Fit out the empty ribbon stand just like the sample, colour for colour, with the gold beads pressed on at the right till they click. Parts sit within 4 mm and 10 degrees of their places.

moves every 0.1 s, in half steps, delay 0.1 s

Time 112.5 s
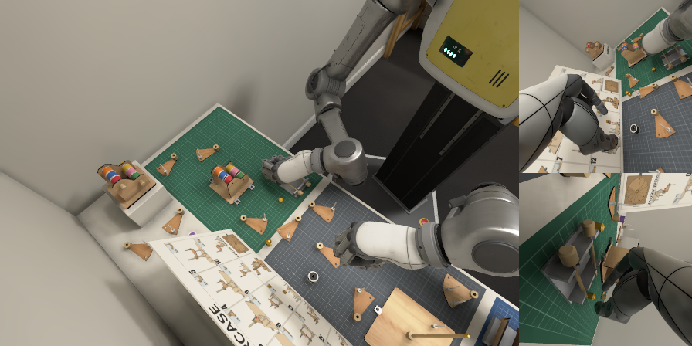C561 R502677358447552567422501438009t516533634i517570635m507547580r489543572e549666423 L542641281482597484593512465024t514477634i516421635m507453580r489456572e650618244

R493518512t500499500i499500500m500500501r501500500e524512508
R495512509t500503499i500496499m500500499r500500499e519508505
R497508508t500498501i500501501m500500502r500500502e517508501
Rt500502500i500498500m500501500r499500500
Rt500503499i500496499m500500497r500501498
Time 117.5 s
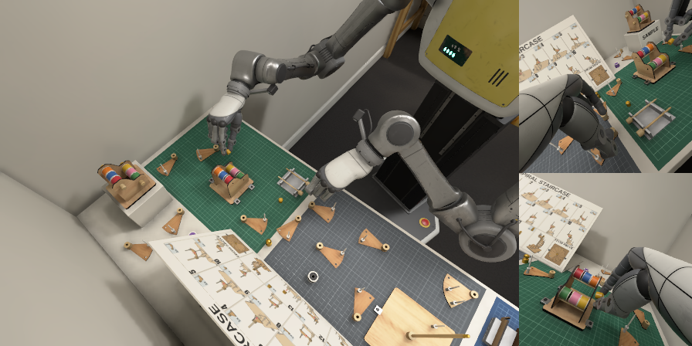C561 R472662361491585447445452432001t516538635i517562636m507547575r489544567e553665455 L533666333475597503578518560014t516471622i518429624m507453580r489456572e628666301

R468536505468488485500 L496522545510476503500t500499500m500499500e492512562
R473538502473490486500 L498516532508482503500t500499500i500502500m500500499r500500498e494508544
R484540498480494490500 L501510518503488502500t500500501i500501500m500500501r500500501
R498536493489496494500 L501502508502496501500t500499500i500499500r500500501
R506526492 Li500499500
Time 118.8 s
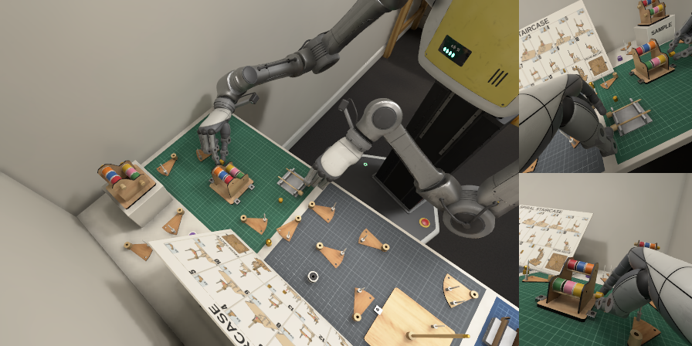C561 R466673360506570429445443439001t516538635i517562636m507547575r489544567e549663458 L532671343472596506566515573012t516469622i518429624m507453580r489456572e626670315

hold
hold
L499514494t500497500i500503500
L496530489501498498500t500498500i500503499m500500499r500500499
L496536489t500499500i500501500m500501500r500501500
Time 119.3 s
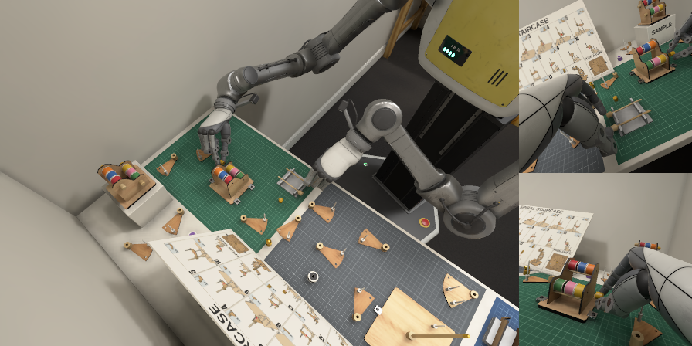C561 R466673360506570429445443439001t516538635i517562636m507547575r489544567e549663458 L532672342472596506566515573012t516469622i518429624m507453580r489456572e627670315

L496532495t500499500i500501500m500500499r500500499
L498526499t500496499i500504499m500500498r500500498
L498520499t500499500i500501500m500499500r500499500
L500512500m500500501r500500501
L500508500
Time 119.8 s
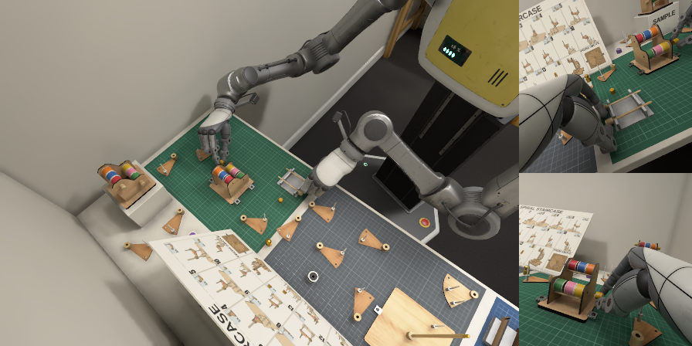C561 R466673360506570429445443439001t516538635i517562636m507547575r489544567e549663458 L530680341473596506566514574006t517465622i518433623m507453578r489456570e630671315

hold
hold
hold
Lt500497500i500503500
Lt501496500i501505500
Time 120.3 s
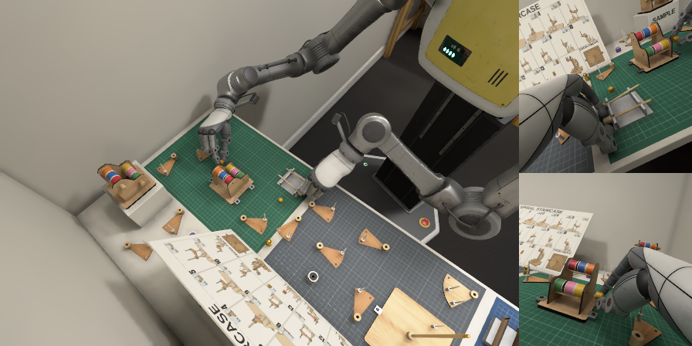C561 R466673360506570429445443439001t516538635i517562636m507547575r489544567e549663458 L530681341473596506566514574008t517466622i518431624m507453580r489457571e630671315

Lt501496500
Lt501496500i501505500
Lt501496500i500505500
Lt500501500i500505500
L503494500t500498499i500502498
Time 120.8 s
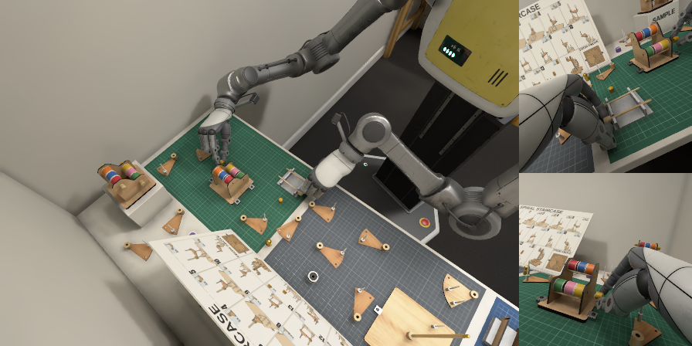C561 R466673360506570429445443439001t516538635i517562636m507547575r489544567e549663458 L530681341473596506566514574001t518462622i519437624m507453580r489457571e630671315

L503488500t500496498i500503497m500500497r500500497e492496494
L503478500
L501470498t500495499m500500496r500500497
L502472501m500500497r500500497
L503484500t500496499m500500497r500500497
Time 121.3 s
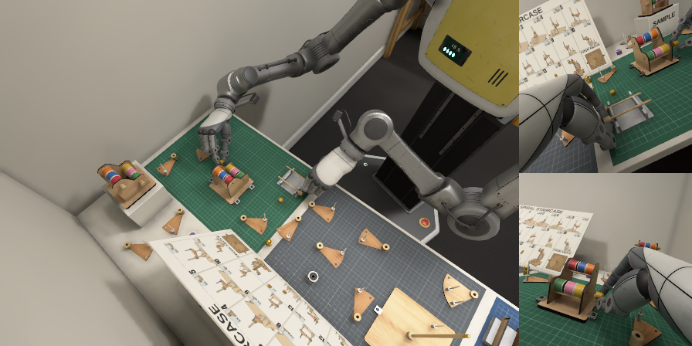C561 R466673360506570429445443439001t516538635i517562636m507547575r489544567e549663458 L530677341473596506566514574000t518462622i519438623m507453577r489457568e628670314

Lt500496499i501504499m500500497r500500497
hold
Lt500496499m500499498r500499498
L494496495499500502500
L477490487495500504500
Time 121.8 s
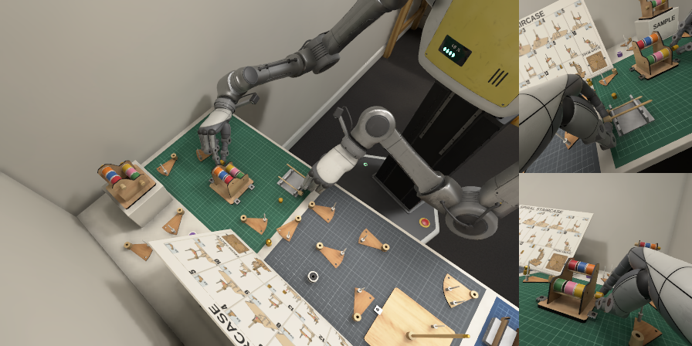C561 R466673360506570429445443439001t516538635i517562636m507547575r489544567e549663458 L530676341473596506566514574000t518461622i519437623m507453572r489456564e628670315

L456486476492500507500
L436484465490500510500e455478473
L423484455485500513500e449474468
L418486452483498515500e451472469
L423492458486498515500e457474477
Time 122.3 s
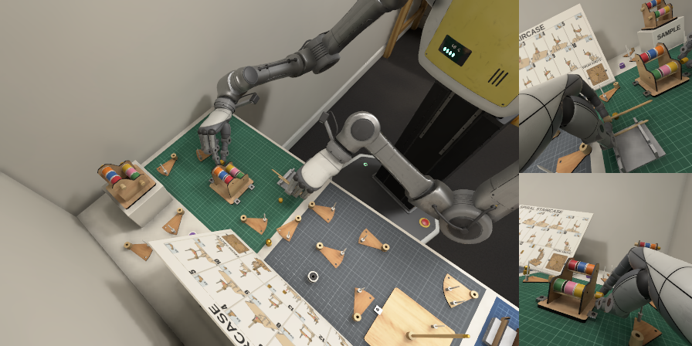C561 R466673360506570429445443439001t516538635i517562636m507547575r489544567e549663458 L517673334467594498565524572000t518461622i519437624m507452572r489456564e619666310

L435502467489500511500
L454512482494500508500
L474520495496500505500
L489518504
L498510503
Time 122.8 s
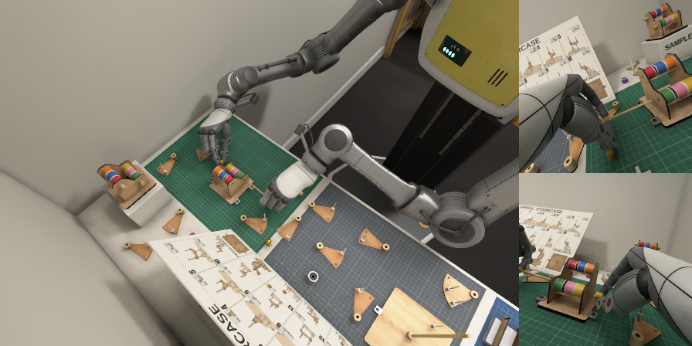C561 R466673360506570429445443439001t516538635i517562636m507547575r489544567e549663458 L501674327461591490562534571000t518461622i519437624m507452572r489456564e611661308

L502502501
hold
hold
L502498501503500502500
L502498501505500504500
L502498501505500504500
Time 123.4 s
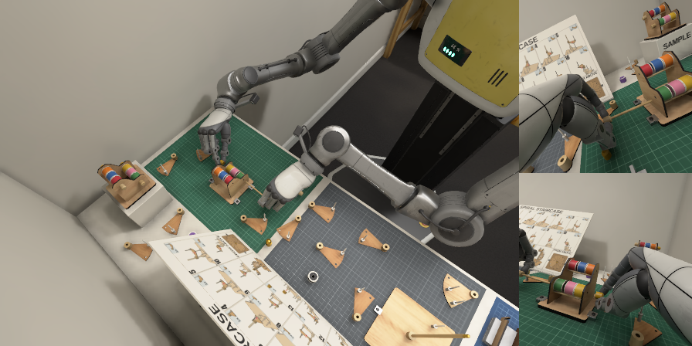C561 R466673360506570429445443439001t516538635i517562636m507547575r489544567e549663458 L501676327460591490562535570000t518461622i519437624m507452572r489456564e611662308

L502498501502500504500
hold
L503500500502500501500
hold
L503498500
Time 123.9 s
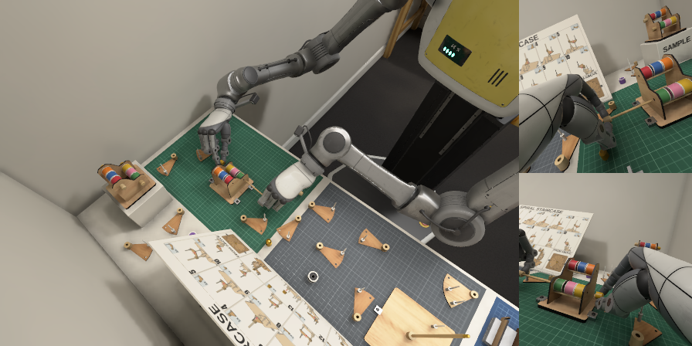C561 R466673360506570429445443439001t516538635i517562636m507547575r489544567e549663458 L500676328457590492561535571000t518461622i519437624m507452572r489456564e612662308

hold
hold
hold
L503496500
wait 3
L502500501498498499500
L500500503497496498500
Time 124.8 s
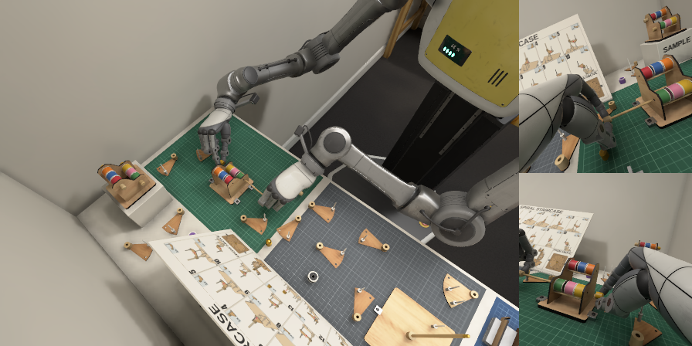C561 R466673360506570429445443439001t516538635i517562636m507547575r489544567e549663458 L500676328457590493561534571000t518461622i519437624m507452572r489456564e612662308

L499498504
L498498503
L498498503
L498498503
hold
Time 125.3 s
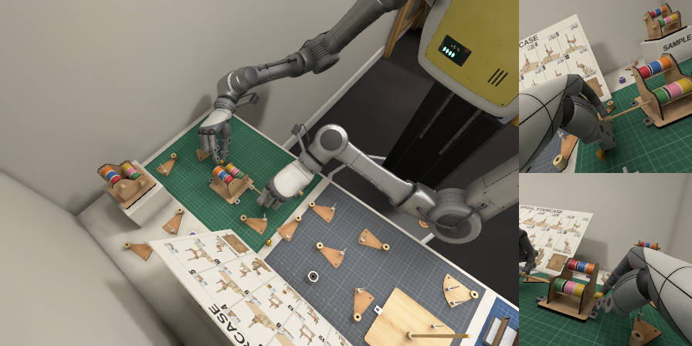C561 R466673360506570429445443439001t516538635i517562636m507547575r489544567e549663458 L499676329459591491560535572000t518461622i519437624m507452572r489456564e611662310

hold
hold
L496496505t500494498i500505498m500500499r500499499
L490496510t500494498m500500498r500499498
L481496518500502500500t500494498m500500497e474488508
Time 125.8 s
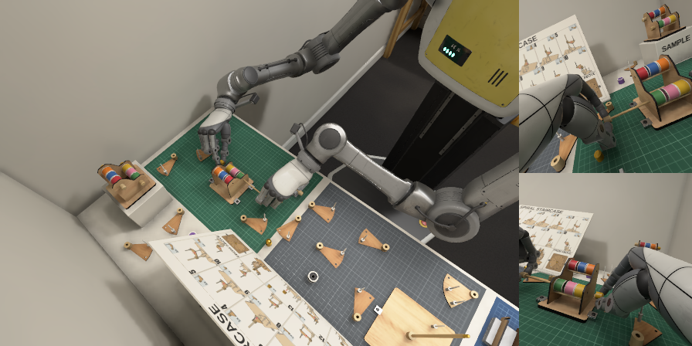C561 R466673360506570429445443439001t516538635i517562636m507547575r489544567e549663458 L498676330459591491560535572000t518461622i519438623m507452571r489455563e610662311

L474498523t500494498r500499498
L468498528
L468498531e458476515
L472496529e458472505
L478496521e464476500
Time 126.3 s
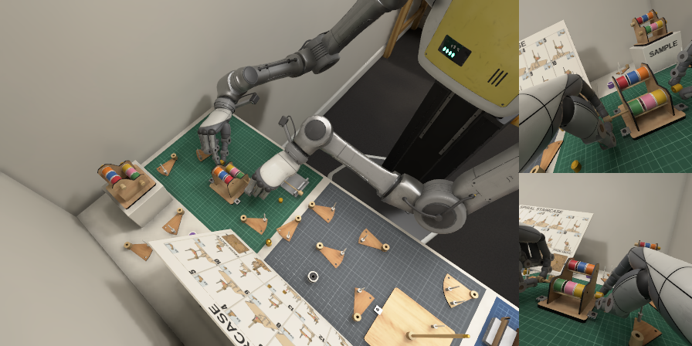C561 R466673360506570429445443439001t516538635i517562636m507547575r489544567e549663458 L491676336459591491561535572000t518461622i519438624m507452569r489454561e602658315

L486496515500500500500e473482499
L492498507t500494498m500499499e479484494
L496496505e485486491
L498498503t500494498e486486492
Lt500494498e489490494
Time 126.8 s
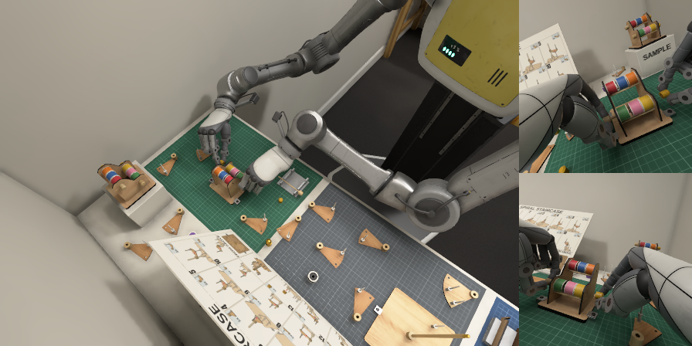C561 R466673360506570429445443439001t516538635i517562636m507547575r489544567e549663458 L487676340459591490561535572000t518461622i519438624m507451568r489454561e596653313

Lt500494498i501505498
Lt500494498
Lt500494498
Rt501507498i501493498m500500501r500500501 Lt500493498i501506498
Rt502511496i502489496m500500499r500501499 L499498502t500492497i501507497e491494498
Rt502514495i503487495m500500497r500501497 L496498505t500492497e486488495
R504500495498498499500t501514496 L495498506t500492497e482484494
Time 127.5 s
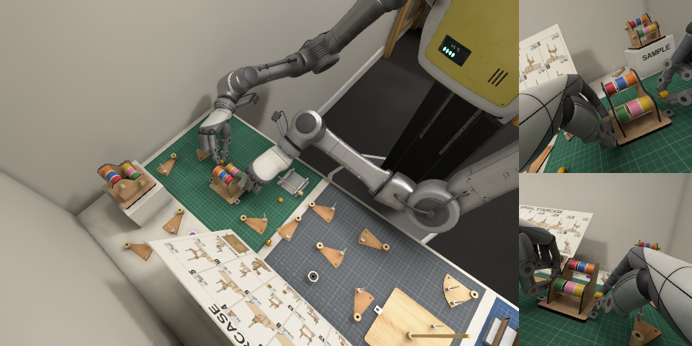C561 R466673360506570429445443439000t516538635i517561636m507547575r489544567e549663458 L487676340459591491561535572000t518461622i519438624m507451568r489454561e595652312

R506500492497496498500t502513496i502487496m500500497r500501497 L495498506t500492497e484484495
R509500492t501509497i500490497m500500497r500501497 Lt500492497
R511498493t501506498i500493498r500501498 Lt499492497
R511498493m500500499r500500501 Lt499492497
R511498493m500500501 Lt499492497
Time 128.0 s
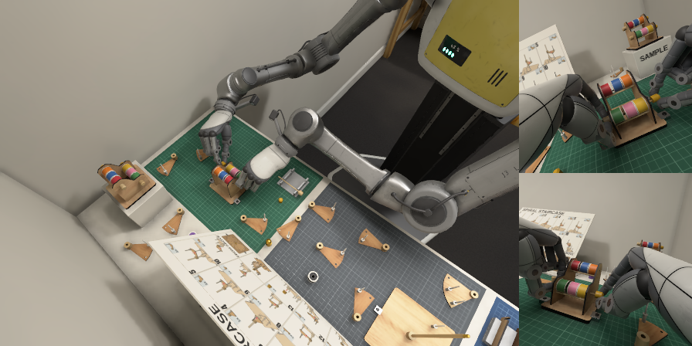C561 R468674358508569428445443439000t517538634i517561636m507548570r489546562e549663457 L485676341459591491561535572000t518461622i519438623m507451568r489454561e592650311

R511498493 Lt499492497
R511498493 Lt499492497
R509498492 Lt499492497
R510498490 Lt499492497
Rt501508498i501492497 Lt499492497
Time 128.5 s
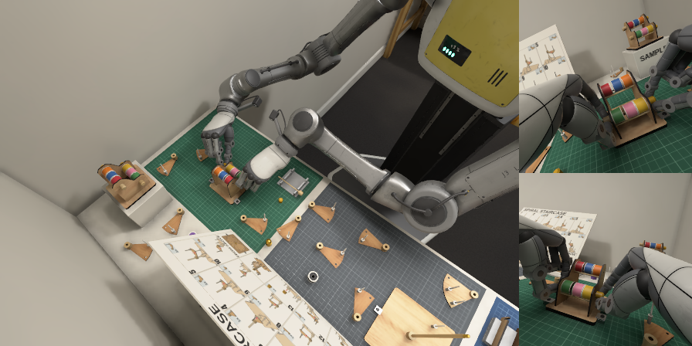C561 R469674357508569428445442439000t516538634i517561636m507548571r489546563e550663456 L486676341459591491561535572000t518461622i519438623m507451568r489454561e592650311

Rt501510497i501491497 Lt499492497
R503498500t502511497i502490497m500500499r500500498 Lt499492498
R500496503t502513497i502489497m500501498 Lt499492498
R499496504t502513496i502488496m500501497r500501498 Lt499492498
R498496503t502514496i502487495 Lt499492497
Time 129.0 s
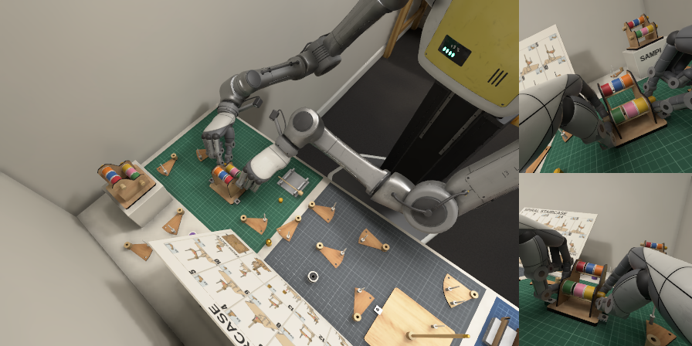C561 R470674356508569428445442439000t517538634i518561636m507548570r489546562e550663456 L486676341459591491561535572000t518461622i519438623m507451568r489454561e592650311

Rr500501499 Lt499492497
Lt499492497
Lt499492497
Lt499492497
Lt499492497
R500496503 Lt499492497
R499496504 Lt499492497
Lt499492497
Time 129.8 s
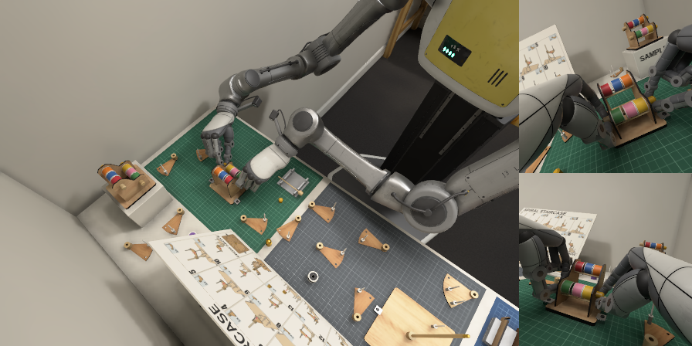C561 R469674357508569428445442439000t516538635i518560636m507549568r489547561e550663456 L486676341459591491561535572000t518461622i519438623m507451568r489454561e592650311

Lt499492497
R500496503 Lt499492497
Lt499492497
Rt502510497i501491497 Lt499494498i501505498
Rt500503499i500497499 Lt500498499i501502499
Rt500499500i500501500 Lt500501500i500499500
hold
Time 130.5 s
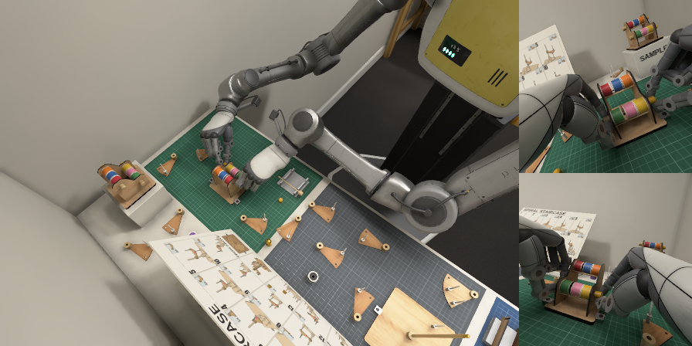C561 R469674357508569428445443439000t516538635i518560636m507549568r489547561e550663457 L485676341459591491561535572001t518461622i519438624m507451568r489454561e592650311

Rt500499500i500501500 Lt500501500
R503498500i500501500 Li500499500
Rt500497500i500503500 Lt500503500i500497500
Rt499494500i499507500m500499503r500499503 Lt499506500i499494500m500501504r500501503
Rt499495500m500498505r500499505 Lt499505500m500502507r500502506
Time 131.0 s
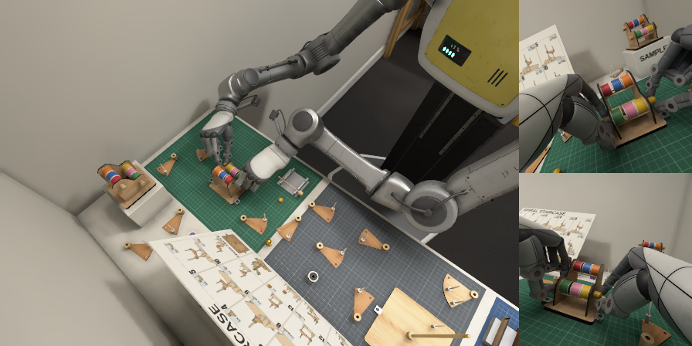C561 R468674357508569428445442439003t516536635i518562636m507549568r489547561e550663457 L485676341459591491561535572003t517463622i519436624m507451568r489454561e592650311

Rt500498500m500499508r500499506 Lt499502500m500502508r500503507
Rr500499506 Lm500500507r500501506
Rm500501504r500498505 Lm500500505r500501504
Rm500500502r500498504 Lr500500503
Rm499500502 Lm500500502
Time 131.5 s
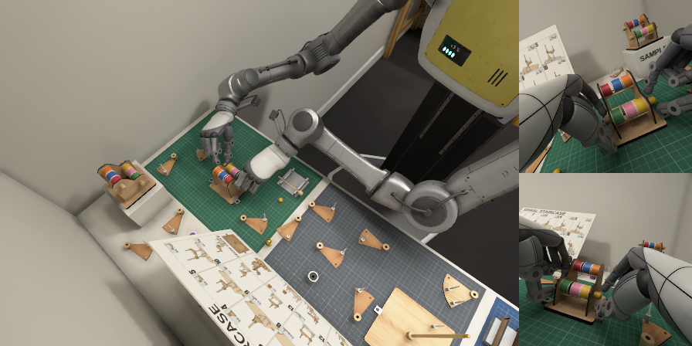C561 R468674357508569428445442439010t515532635i517569636m507547577r489545569e550663457 L485676341459591491561535572010t517468622i518430624m507453578r489456569e592650311

Rm499500502
Rm500500502
Rm500500502
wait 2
R501486511 L512484497
R500474523 L523470493
R512460524501498508500t499497499i499503499 L534450486498502499500
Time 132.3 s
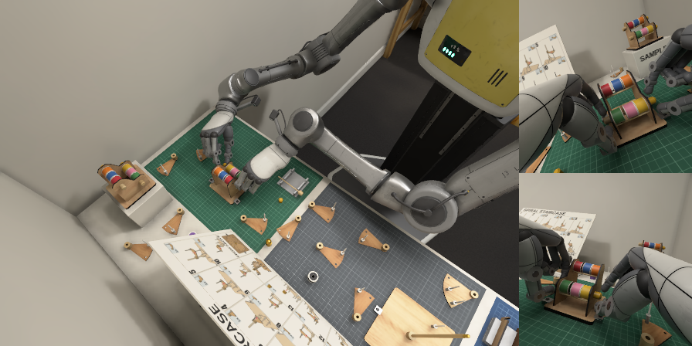C561 R468673358508569428445443439010t515532635i517569636m507547580r489543571e550663457 L486675341459591491561535571010t517468622i518430624m507453580r489457571e593650311

R527456514503494515500i499504499 L538436477496504495500e504492465
R541462496507488523500 L542426459496506492500e504486450
R545474482509484530500 L543422442493508489500e504480440
R544484473509484535500 L542418434493510487500e506476436
R542490475509484535500 L542418434493510487500e505472438
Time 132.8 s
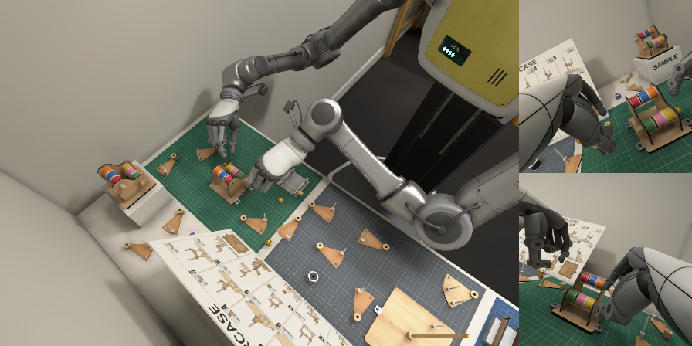C561 R474665360502573431459438433014t515529634i516572635m507547580r489543571e551662463 L495659333462592490565534568010t517468622i518430624m507453580r489457571e595648300

R540494478510484533500 L543420435493510487500e505468438
R538498481511484534500 L545422436493510487500e504466440
R536500480510484536500 L540428442494510488500
R536502480509484535500 L532438452495508491500
R533502480509484535500 L524454463496506492500
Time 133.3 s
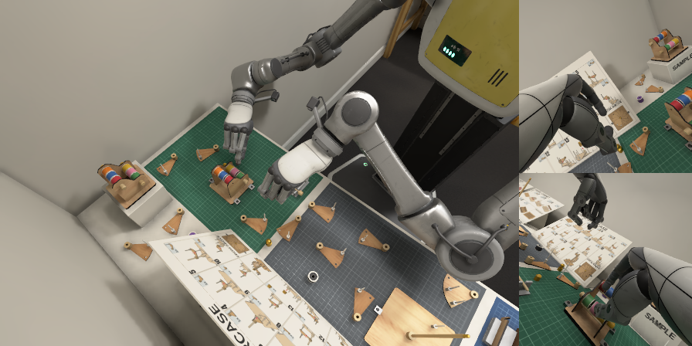C561 R483664355488577438488436424014t515529634i516573635m507547580r489543571e551661464 L506640317471595488575530559010t517468622i518430624m507453580r489457571e597641285

R533504483510484533500 L518468474
R535504481511484534500 L511482486498502496500
R535502481511484534500 L506492495498500499500
R536502480509484535500 L503498500
R535502481509484535500
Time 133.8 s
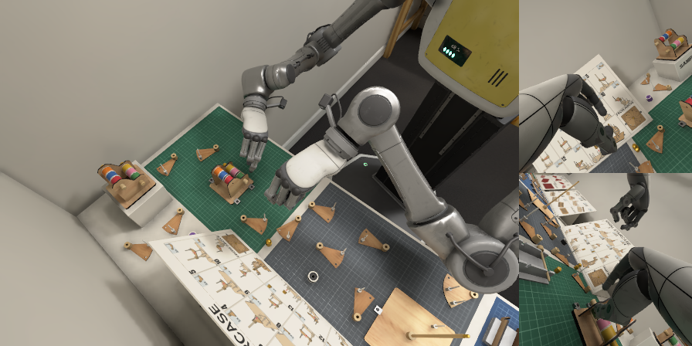C561 R491665350472577442518445419014t515529634i516573635m507547580r489543571e551660465 L509633311475596486578529556010t517468622i518430624m507453580r489457571e597638281

R535504481510486533500
R535504481511486534500
R536504480511484534500
R535504481510484536500e499502492
R536506483509484535500e502504491
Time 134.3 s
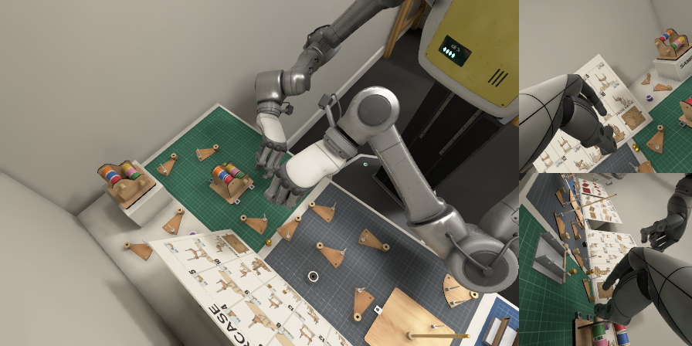C561 R497666346458572444541460418015t515529634i516573635m507547580r489543571e550660465 L509633311475596486577529557010t517468622i518430624m507453580r489457571e597638281

R538508481510484533500e503506490
R542510479510484533500
R544514476510486533500
R543516478509486530500
R536514480508488526500
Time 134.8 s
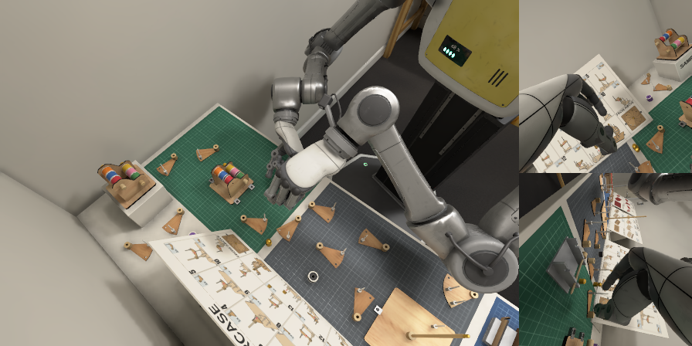C561 R506669341446562443561483423015t515529634i516573635m507547580r489543571e552662463 L509633311475596486577529557010t517468622i518430624m507453580r489457571e597638281

R527510485505492519500
R520508490503494512500
R512504494
hold
R503498500502500501500
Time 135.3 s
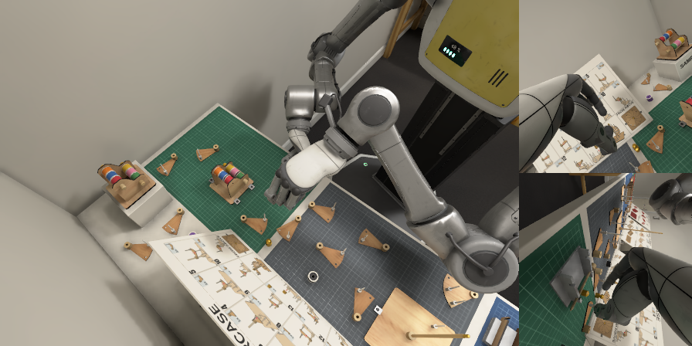C561 R513672336440555442569499428015t515529634i516573635m507547580r489543571e554664461 L509633311475596486577529557010t517468622i518430624m507453580r489457571e597638281

hold
R503498500500500500500
R501500498t500501500
R502512491501500498500t501504500i500497500
R502524481503500500500
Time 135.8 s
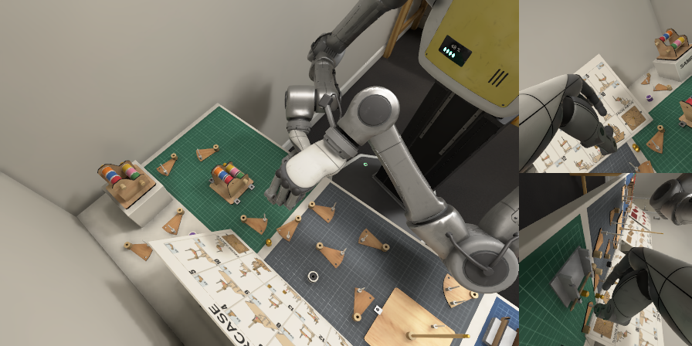C561 R513672336440555442569499428014t515529634i516573635m507547580r489543571e554664461 L509633311475596486577529557010t517468622i518430624m507453580r489457571e597638281

R499530479i500496500
R495528484t500501500i500498500
R493522489t500504499i501496499m500500497r500500497
R493516492t500500501i500499500m500499500r500500501
R496510495t500502500i500497500m500500499r501500500
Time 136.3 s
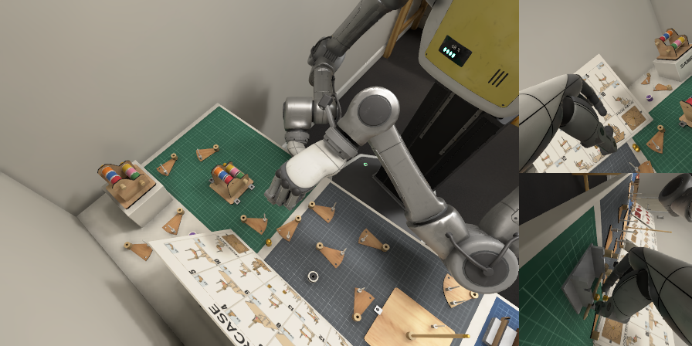C561 R512679332440556443569500428008t516534634i517568635m507547580r489543570e554665457 L509633311475596486577529557010t517468622i518430624m507453580r489457571e597638281

R500506497t499498501i499502501m500500502r500500502
R501504498t500499500i500501500
hold
hold
Rt500502500i499499500
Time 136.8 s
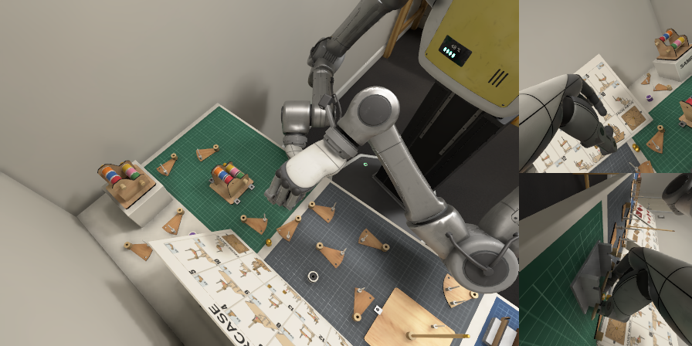C561 R511681331440556443569500428008t516533634i517568635m507547580r489543571e554665456 L509633311475596486577529557010t517468622i518430624m507453580r489457571e597638281

Rt501505500i500497500
hold
Rt501504500i501496500
Rt500504500i500496500
Rt501504500
R503496500t500501500i500499500
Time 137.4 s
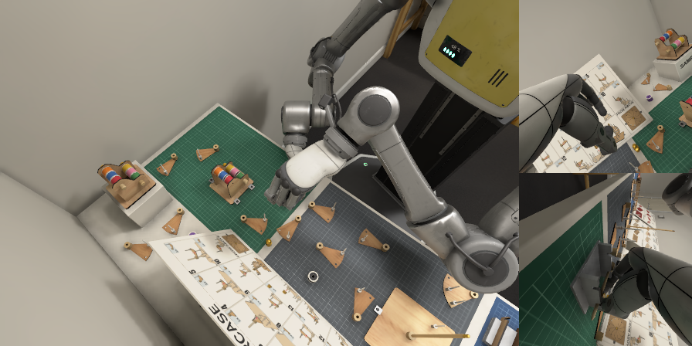C561 R511681331440556443569500428001t517539634i517564636m507547580r489543571e553665456 L509633311475596486577529557010t517468622i518430624m507453580r489457571e597638281

R503490500t500504498i501495498m500500498r500500498e501502493
R503482500t500504498m500500496r500500497
R502470501t501506498i501494498r500500497
R500462500t500507499m500500497r500500497
R501472498t500506499m500500497r500500497
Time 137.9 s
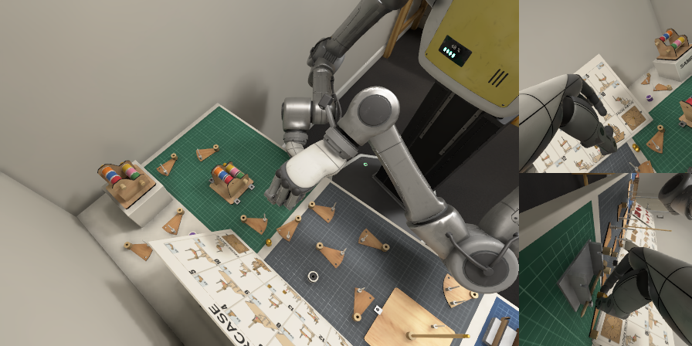C561 R511676331440556443569500428000t517539634i517563635m507547577r489543568e553665456 L509633311475596486577529557010t517468622i518430624m507453580r489457571e597638281

R503488500t500506499m500500497r500500497
Rt500506498m500500497r500501497
hold
R500494500
R492478504498502493500t500504499i500496499m500500499r500501500
